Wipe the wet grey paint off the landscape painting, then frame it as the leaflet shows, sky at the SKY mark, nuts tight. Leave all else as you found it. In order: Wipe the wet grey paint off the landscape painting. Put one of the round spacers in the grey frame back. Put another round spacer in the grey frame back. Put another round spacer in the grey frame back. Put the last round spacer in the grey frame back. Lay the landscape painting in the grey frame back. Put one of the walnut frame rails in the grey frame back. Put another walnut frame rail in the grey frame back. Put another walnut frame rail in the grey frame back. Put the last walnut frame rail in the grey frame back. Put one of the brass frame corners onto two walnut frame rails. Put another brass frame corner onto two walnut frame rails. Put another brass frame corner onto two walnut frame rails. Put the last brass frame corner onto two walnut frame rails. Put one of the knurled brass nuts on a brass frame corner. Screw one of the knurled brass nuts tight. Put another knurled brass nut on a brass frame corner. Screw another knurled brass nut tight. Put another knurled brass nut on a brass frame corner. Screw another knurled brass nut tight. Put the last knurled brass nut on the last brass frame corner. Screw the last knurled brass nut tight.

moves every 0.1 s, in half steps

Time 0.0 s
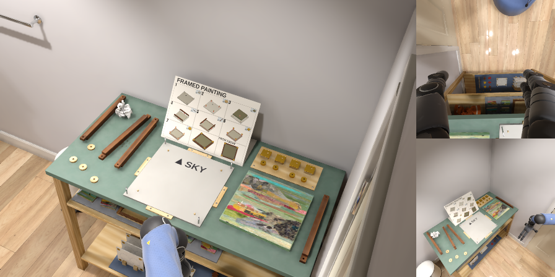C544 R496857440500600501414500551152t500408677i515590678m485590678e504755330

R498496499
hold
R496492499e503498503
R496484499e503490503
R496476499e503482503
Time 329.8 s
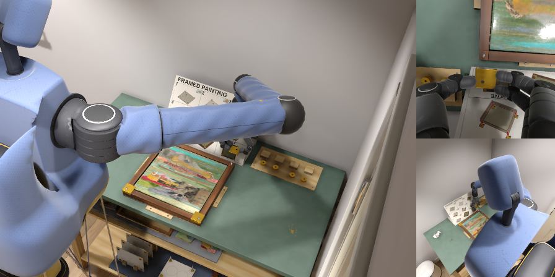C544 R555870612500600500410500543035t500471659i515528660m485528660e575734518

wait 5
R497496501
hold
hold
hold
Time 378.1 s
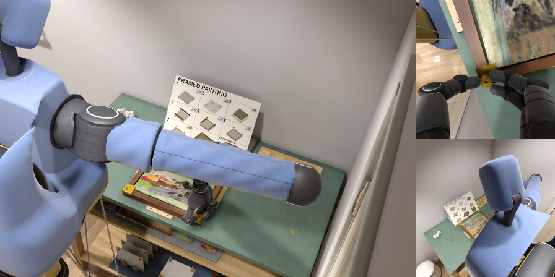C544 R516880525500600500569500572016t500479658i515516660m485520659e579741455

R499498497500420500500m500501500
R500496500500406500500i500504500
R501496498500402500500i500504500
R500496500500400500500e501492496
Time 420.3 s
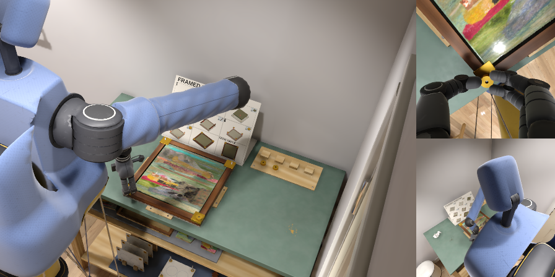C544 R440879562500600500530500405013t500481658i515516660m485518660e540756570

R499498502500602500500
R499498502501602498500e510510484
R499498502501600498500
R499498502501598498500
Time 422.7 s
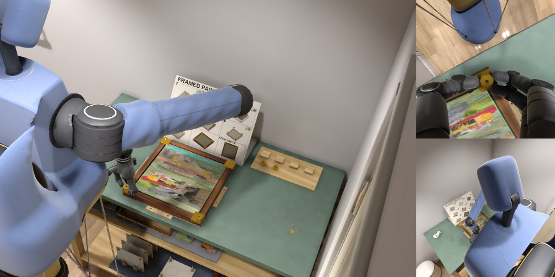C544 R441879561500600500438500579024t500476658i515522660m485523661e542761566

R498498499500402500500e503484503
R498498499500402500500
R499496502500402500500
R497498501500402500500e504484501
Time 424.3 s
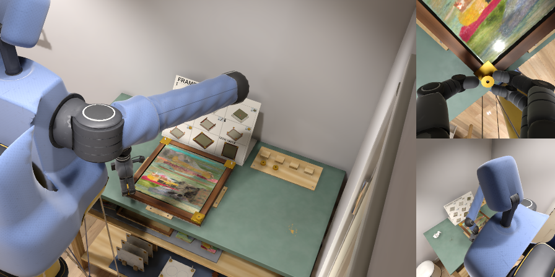C544 R440879562500600500539500408023t500476659i515523660m485522660e538752573

R497498497500398500500
R494496498500398500500
R495498496500400500500
R495498496500398500500e497482508
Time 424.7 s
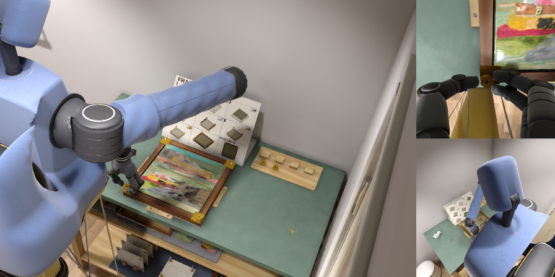C544 R439879562500600500591500458023t500476659i515523660m485522660e536749575

R497498497500398500500
R499496497500400500500
R498498495498402499500
R497498497500402500500e498484506
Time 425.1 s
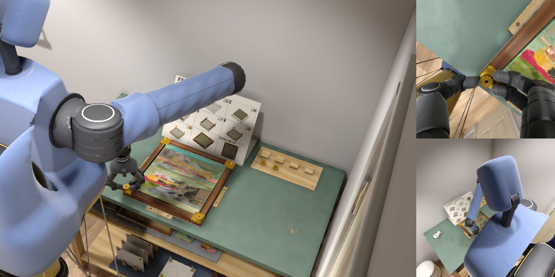C544 R439879561500600500598500520023t500476659i515523660m485522660e535746578

R499498497500402500500
R501498498500408500500t500505500i500495500m500495500e510496491
R499498497500428500500e523522472
R499498497500452500500i500495500
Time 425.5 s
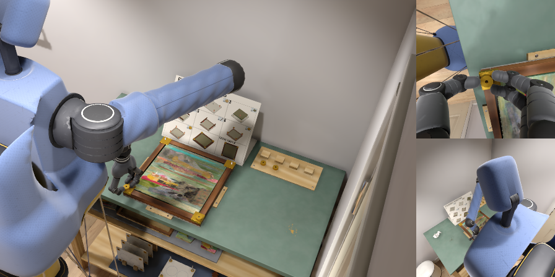C544 R439879561500600500559500580017t500480659i515519660m485519660e535746578

R499498497500478500500t500498500i500495500m500495500
Ri500499500m500495500
Rm500495500
Rt500503499i500498499m500499499
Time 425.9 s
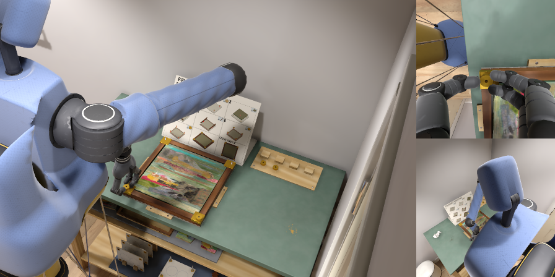C544 R440879561500600500551500586016t500478659i515517661m485516660e536747577

R496500499500510500500t500506498i500496498m500497498
R496500499500528500500t500508496i500494497m500496497
R496498499500554500500m500495497
R496498501500580500500t500506498
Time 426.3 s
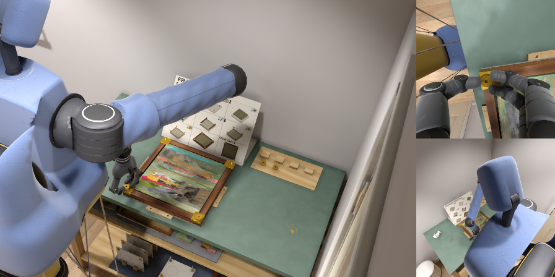C544 R440879561500600500567500574013t500481658i515517660m485516660e536748576

R496498501500594500500t500506498i500493497m500494497
R495498502500598500500
R495498502501600498500t500506497
R495498502501600498500m500493497e508512490
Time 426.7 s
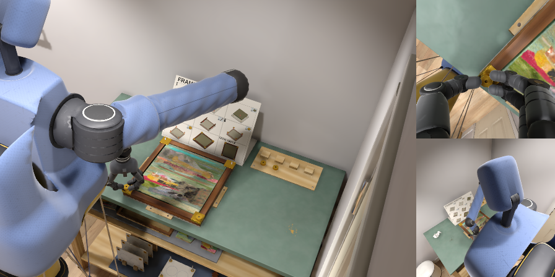C544 R439879561500600500599500514013t500481658i515517660m485516660e538752573

R497498503500600500500
R497498503500600500500
R497498503501602498500e511510487
R498498506501602498500
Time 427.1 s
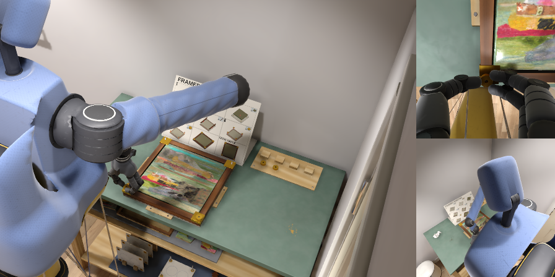C544 R439879561500600500583500444013t500481658i515517660m485516660e539755571

R498498506503602499500
R499498504502602501500e514510479
R501498504500602500500
R501498504500602500500
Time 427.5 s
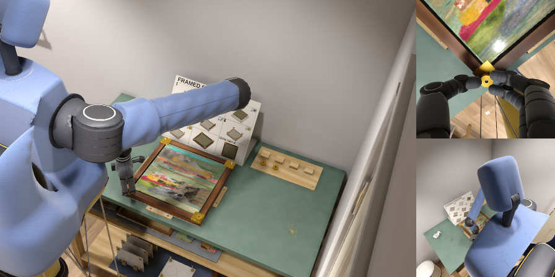C544 R440879562500600500523500403013t500481658i515517660m485517660e540757569

R501498503501602498500
R501498503501600498500e510512482
R501498503501598498500e512506485
R502498501503598499500
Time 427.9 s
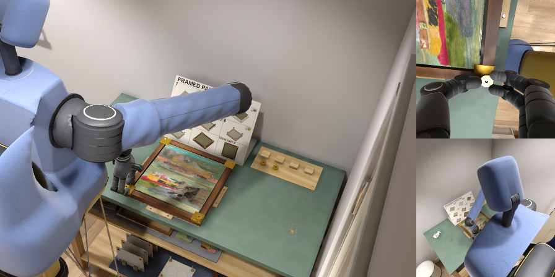C544 R440879562500600499452500412013t500481658i515517661m485517661e541760567

R502498501503598499500
R502498501500598500500e510506482
R500498500500596500500
R501498498501598498500
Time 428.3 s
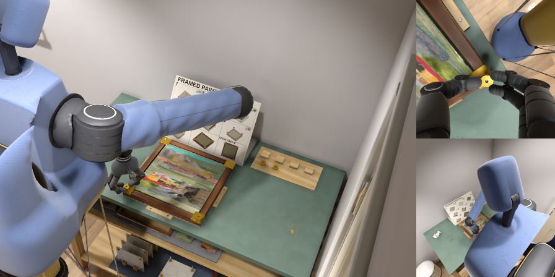C544 R440879561500600500407500464013t500482658i515517661m485517661e543762564

R501498498501598498500
R501498498501598498500e509508486
R499498497500598500500
R499498497500598500500
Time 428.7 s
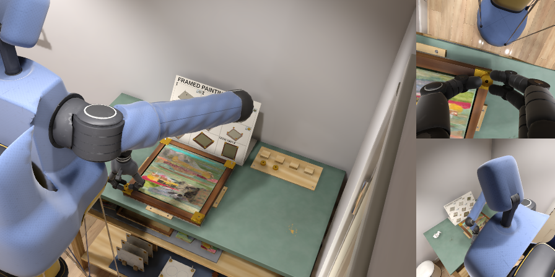C544 R440879561500600500406500534013t500481658i515517661m485517661e543765562

R499498497500596500500e505508487
R499498497501596498500
R496498499501596498500
R496498499500594500500t500503499i500494497m500495497e505502491
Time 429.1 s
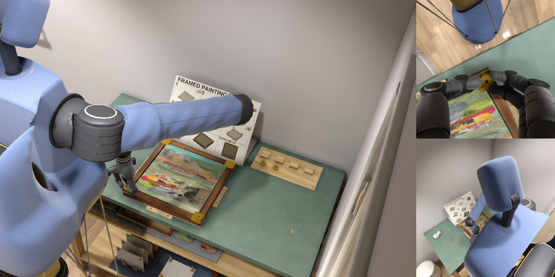C544 R440879561500600500450500587013t500481658i515517661m485517661e543767561

R496498499500576500500t500501499i500498499m500499499e502474511
R498498499500550500500t500499500i500501500m500501500e501468515
R498498499500506500500t500498500i500503500m500503500
R499498497500466500500t500497500i500505500m500505500
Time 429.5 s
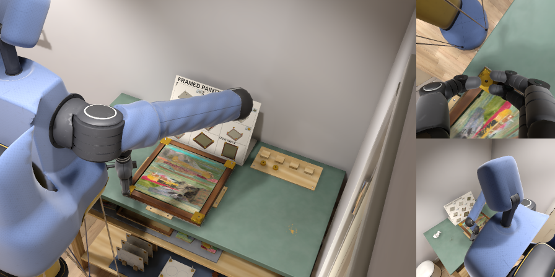C544 R440879561500600500484500599015t500480658i515518661m485517660e542764564

R501498498500432500500t500496500i500505500m500505500e505488498
R500498500500412500500i500504500m500504500
R499498502500404500500
R497498501500402500500e503482503
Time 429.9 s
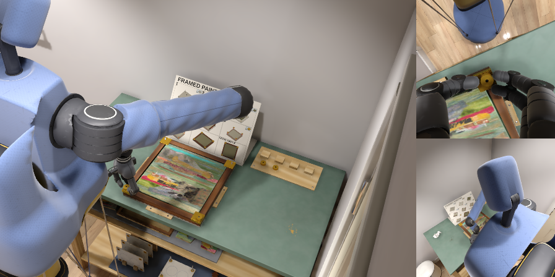C544 R441879561500600500433500574024t500476658i515523661m485522661e543762565

R497498501500402500500t500500501
R497498501498402499500
R499498502498402499500i500500499
R497496501500402500500e502482505
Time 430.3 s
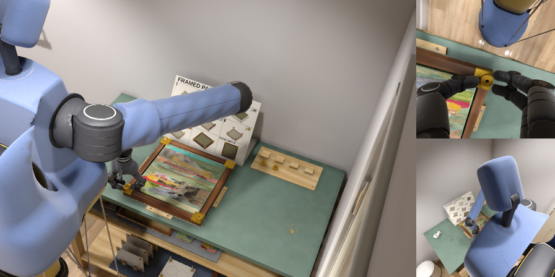C544 R441879561500600500401500512024t500476659i515523661m485523661e542759567

R497498501500402500500
R496498501500404500500
R496498501500404500500e503486503
R497498501500404500500
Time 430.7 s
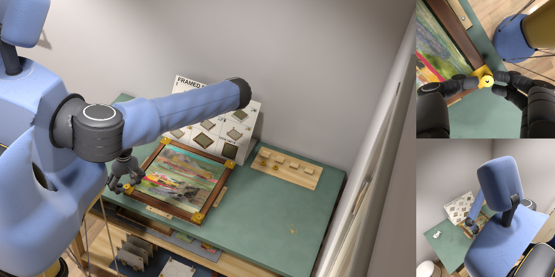C544 R440879562500600500417500445024t500476659i515523660m485523661e540756569

R497498501500404500500e508502490
R496498501500402500500
R494498500500400500500
R494496500500398500500
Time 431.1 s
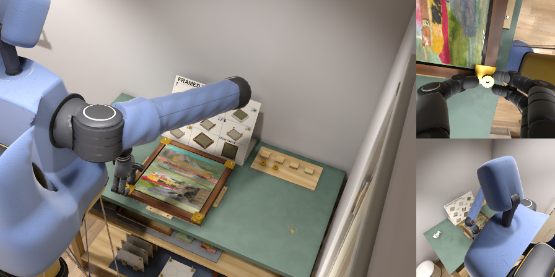C544 R440879562500600500473500404024t500476659i515523660m485523661e540756570

R494498500500398500500e497484508
R494498498500398500500
R494498498500398500500
R497498497500398500500e501484504
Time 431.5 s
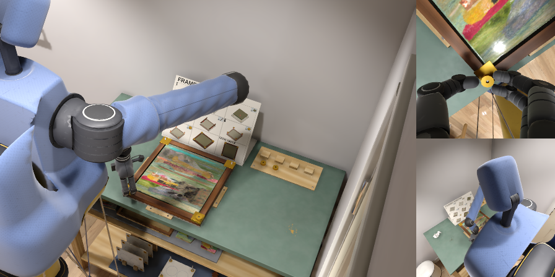C544 R439879562500600500545500411024t500476659i515523660m485523661e538753573

R497498497500400500500
R496498499500400500500
R495498496500398500500
R495498496500398500500e500482506
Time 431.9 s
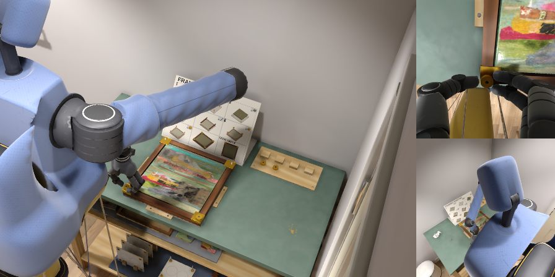C544 R439879562500600500593500464024t500476659i515523660m485523661e537750575

R497498497498398499500
R499496497498402499500
R499498497500402500500
R499498496500402500500e504486501
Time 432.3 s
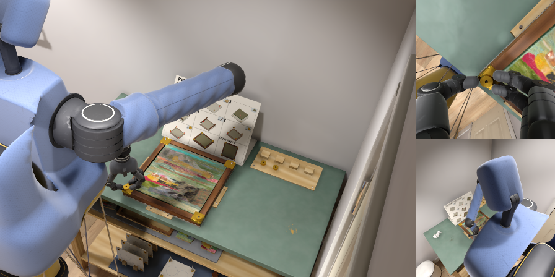C544 R439879561501600500596499527024t500476659i515523660m485523661e535747577

R499498496500402500500t500502500i500498500m500497500
R497498497500416500500t500505500i500495500m500494500e503484503
R498498499500434500500
R498498499498462499500t500504500i500495500m500494499
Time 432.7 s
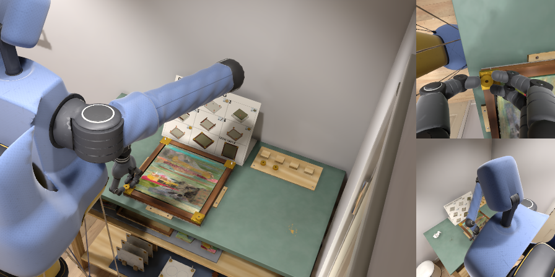C544 R439879561500600501556499583016t500480659i515519660m485518661e534744579

R498498499498486499500t500498499i500495500m500494499
Ri500495500m500499499
Rt500500499i500500499m500499499
R497498497500502500500t500504499i500499499m500497499
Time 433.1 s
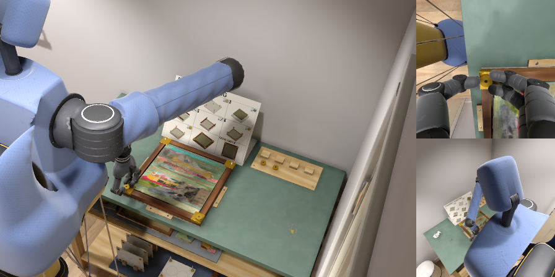C544 R440879561501600500551500586015t500478658i515516660m485516660e533744580

R497498497500518500500t500507498i500497498m500495498
R496498499500538500500t500505498m500496498
R496498501500564500500
R496498501500586500500t500504498i500495498m500495497e512510485
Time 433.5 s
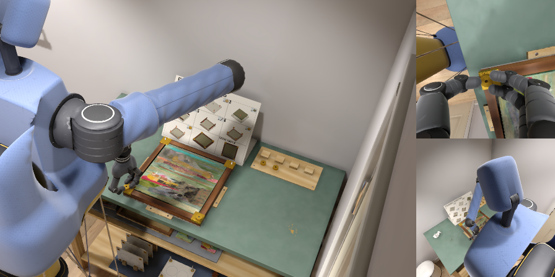C544 R439879561500600500571500570013t500481658i515517660m485516660e535745578

R496498501501598498500t500505498m500494497
R495498502503598499500t500506497i500494497m500493497
R495498502502598501500e515510482
R497498503500600500500
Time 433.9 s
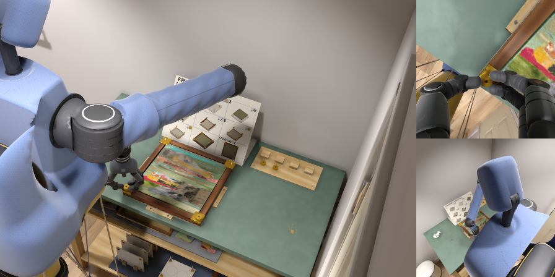C544 R439879561500600500600500507013t500481658i515517660m485517660e536748576

R497498503500602500500
R497498503501602498500
R499498504503602499500
R499498504503602499500e515512482
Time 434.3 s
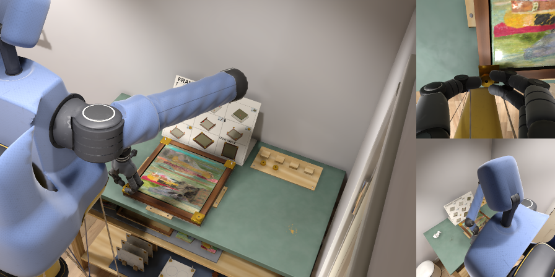C544 R439879561500600500579500438013t500481658i515516660m485517660e537751574

R499498504500602500500
R499498504500602500500
R501498504501602498500e514510484
R501498504503602499500
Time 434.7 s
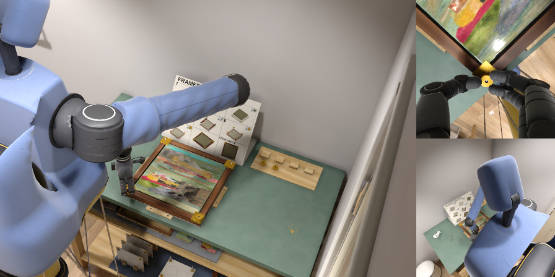C544 R440879562500600499516499401013t500481658i515517660m485517661e539754571

R501498503503602499500e512510483
R501498503501604498500
R501498503500602500500
R502498501500600500500e514510478
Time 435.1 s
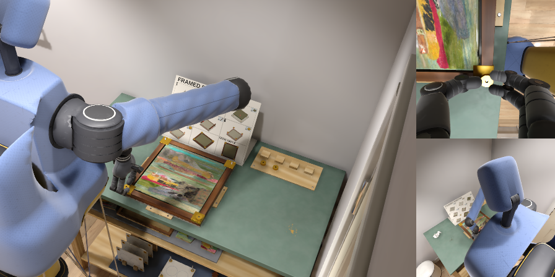C544 R440879562500600500445500416013t500482658i515517660m485517661e541757568

R502498501503600499500t500504498m500492495
R500498500501598498500
R500498500501598498500e509508486
R500498500501598498500
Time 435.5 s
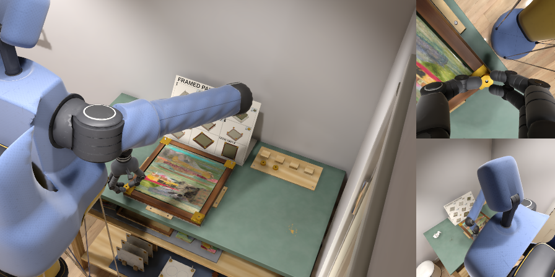C544 R440879561500600500404500473013t500482658i515517660m485517661e542760566

R500498500501598498500
R500498500500596500500e513510481
R498498499500596500500
R498498499501598498500
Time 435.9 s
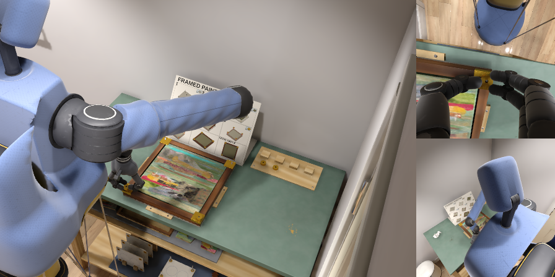C544 R440879561500600500409500542013t500482658i515517660m485517660e543762564

R498498499501598498500e509510486
R498498499502598501500
R498498499502596501500t500504499e510506482
R498496499500584500500t500502499i500497498m500496498e504486501
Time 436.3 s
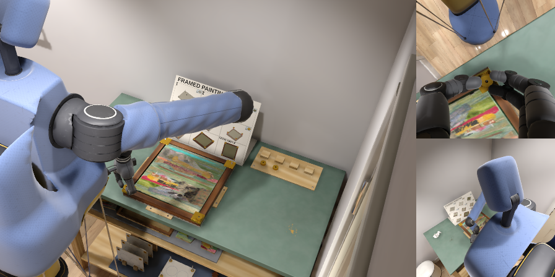C544 R440879561500600500458500591013t500481658i515517660m485517660e543765563

R498496499501568498500t500500501i500501500m500501500e497468520
R498498499501530498500t500498500i500502500m500502500
R498498499500486500500t500497500i500503500m500504500e506482502
R501498498500446500500t500496500i500505500m500505500
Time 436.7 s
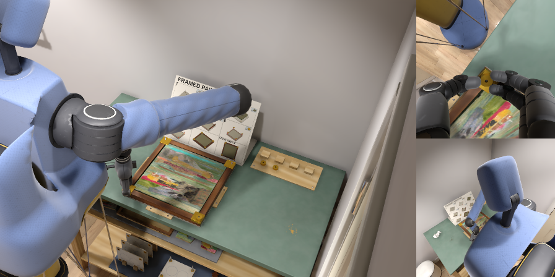C544 R440879561501600500484500599015t500480658i515518660m485518660e541761566

R500498500500418500500
R498498499500404500500i500503500m500503500e506486500
R497498501498400499500
R499496502498400499500
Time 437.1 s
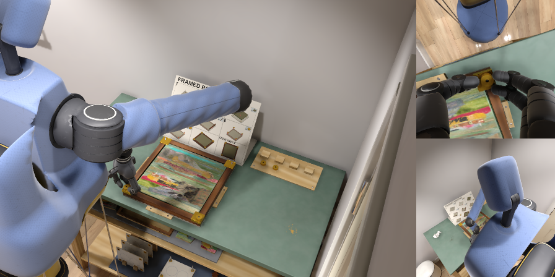C544 R440879561500600500426500567023t500477658i515522660m485522660e541758568

R499498502500402500500e507484498
R500498500500402500500
R497498501500402500500
R497498501500404500500e508504488
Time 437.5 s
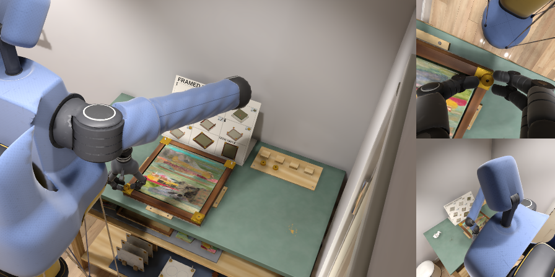C544 R441879561500600500400500501023t500476658i515522660m485523660e540755570

R497498501500408500500
R496498501498406499500
R495496502500402500500
R495498502500402500500e500482506
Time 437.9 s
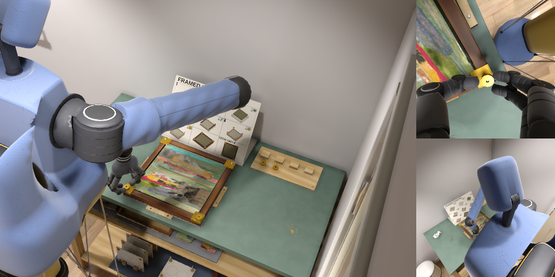C544 R440879562500600500422500437023t500476658i515522660m485523660e540755570

R496498501500402500500
R496498501500400500500
R496498499500400500500e498484506
R494498498500400500500
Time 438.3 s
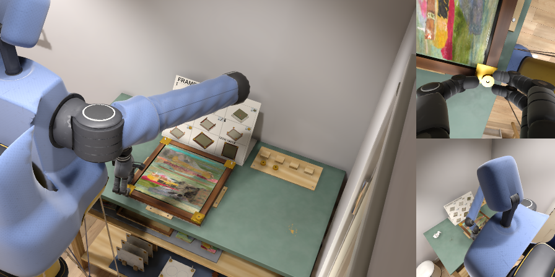C544 R440879562500600500483500401023t500476658i515522660m485523660e539752573

R494498500500400500500
R494498498500400500500
R494496498500402500500e497482508
R495498496500402500500
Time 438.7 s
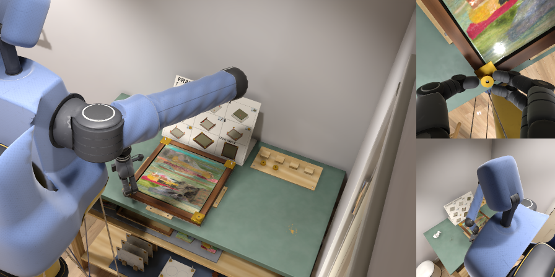C544 R439879562500600500553500415023t500476658i515522660m485523660e537749575

R496498499500400500500
R497498497500400500500e499486504
R497496497500402500500
R497498497498400499500
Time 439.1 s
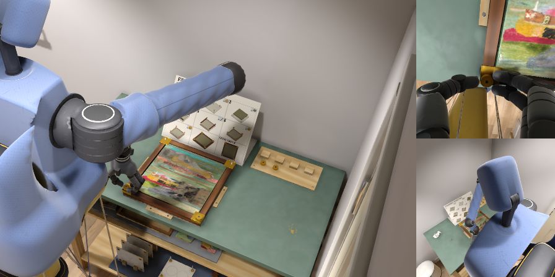C544 R439879562500600501596500471023t500476658i515522660m485523660e535746578

R497498497498400499500e497482508
R497498497500400500500
R499498497500402500500e500478506
R499498496500404500500t500503501i500497500m500497500
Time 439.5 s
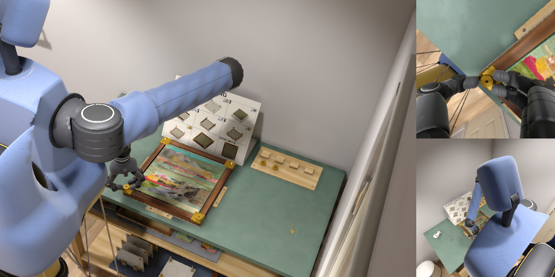C544 R439879561500600500591499542024t500476658i515522660m485523660e532743581

R499498497500418500500t500506501i500495500m500495500e517510483
R497498497500436500500i500495500m500495500e525528471
R499498497498462499500t500501500i500495500m500495500
Rt500498500i500495500m500495500
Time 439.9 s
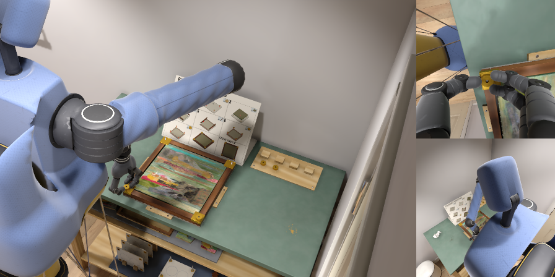C544 R439879561500600500562500579014t500481659i515518660m485518660e534745579

Rt500499499i500499499m500498499
Rt500503498i500499499
R496498499500502500500t500506497i500497498m500497498
R496498499502516501500
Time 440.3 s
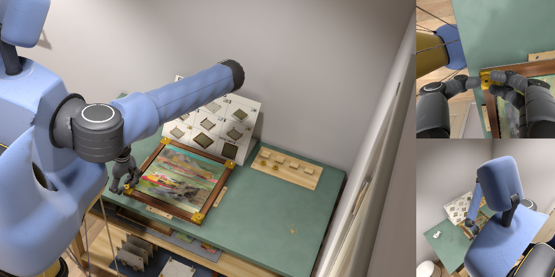C544 R439879561501600500561500579013t500481658i515517660m485517660e534745579

R496498499502538501500t500505498i500496498m500496498
R496498501500564500500m500495498
R496498501500584500500i500495498
R495498502500596500500t500505497m500494497
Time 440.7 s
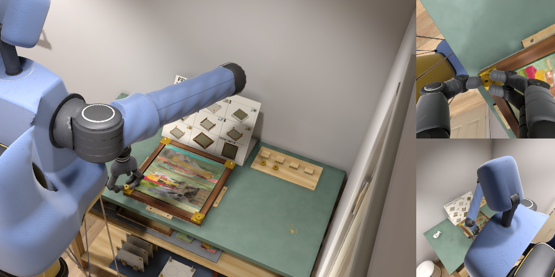C544 R439879561500600500588500547013t500481658i515517660m485517660e536748577

R497498503501600498500t500506497i500494497
R497498503501600498500m500493497e511512487
R497498503500600500500
R497500503500600500500e515510482
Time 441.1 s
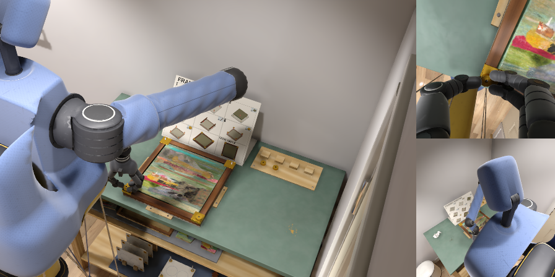C544 R439879561500600500597500477013t500481658i515517660m485517661e537751574

R497500503501600498500
R499498504501598498500
R499498504503600499500e515512482
R499500504503600499500
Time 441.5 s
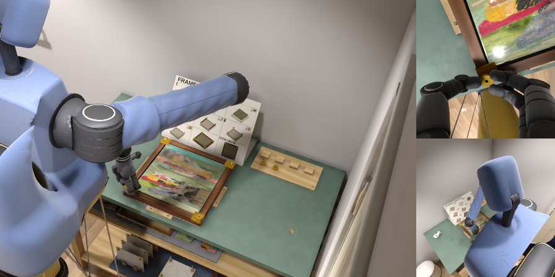C544 R439879562500600500558500418013t500481658i515517660m485517661e538753572

R499500504500600500500
R501500504500600500500e516510480
R501500503503600499500
R501500503503598499500
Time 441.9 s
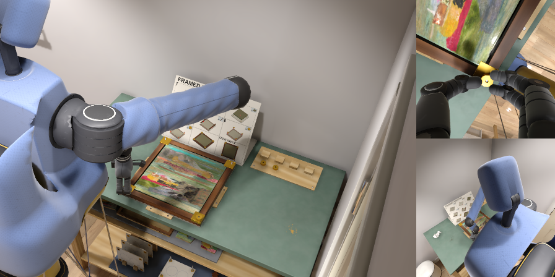C544 R440879562500600500489500401013t500482658i515517660m485517661e540756570

R501500503500598500500
R502500501500600500500e511510481
R500500500501600498500
R500500500501600498500t500505498i500493496m500492496
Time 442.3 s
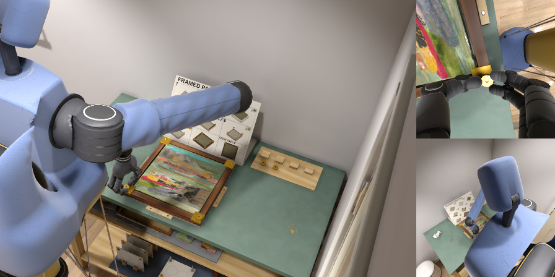C544 R440879561500600500426500433013t500482658i515517660m485517661e541759567

R500500500501600498500e510514482
R500500500501600498500
R500500500501600498500e509508486
R500500500500600500500
